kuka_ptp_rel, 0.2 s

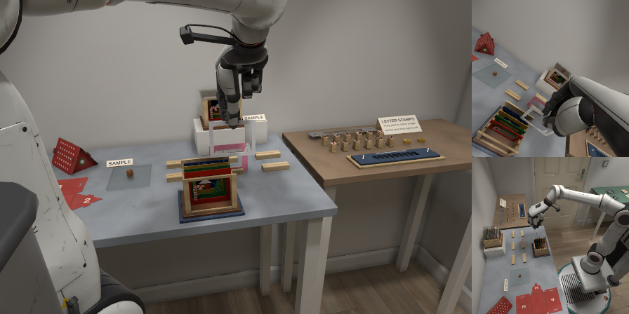R joints 45 -11 107 14 67 -76, 478 -249 211, 6 -1 -100, 100 2 6, 0, tips 21 56 176, 34 75 178, 9 74 178, -14 60 80, -31 60 72. Torso joints 325. Base. Camera -224 -147 450, 89 -14 -43, -16 -99 -2

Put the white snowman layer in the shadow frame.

PTP_REL {A1 -0.58, A2 -7.26, A3 6.17, A4 -0.84, A5 0.76, A6 1.00}
SET_ring({ring_x 0.4, ring_y 1.4, ring_z -0.9})
